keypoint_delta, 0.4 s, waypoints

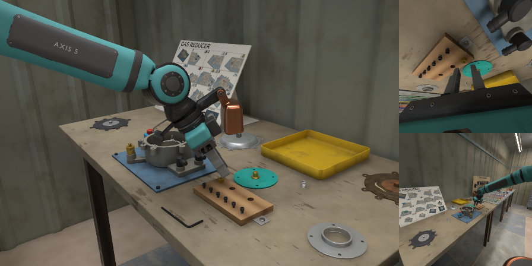R 35 334 696, 50 87 4, -8 0 100, 25. Base. Camera 383, -2 34 94, 100 5 0

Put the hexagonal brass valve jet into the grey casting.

R498514500 B500500500
